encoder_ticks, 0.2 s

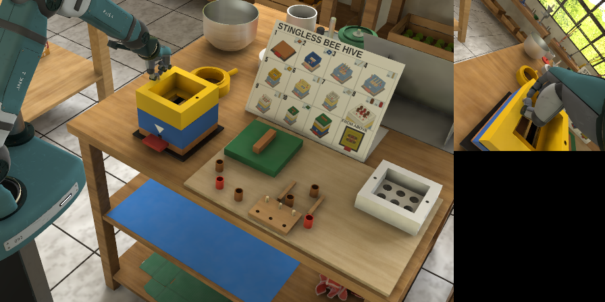R joints -92 34 99 7 0, 25 626 170, -1 4 -100, -3 100 4, 0, tips 18 36 106, 19 54 108, 7 45 65. Torso joints 708. Base. Camera 850 -429 1053, -37 66 -66, 86 52 4
1004,2439,3175,2132,2052,0,18,36,106,19,54,108,7,45,65,708,0,0,2048

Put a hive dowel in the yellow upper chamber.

1004,2439,3175,2132,2052,0,18,33,106,19,56,108,7,45,64,708,0,0,2048
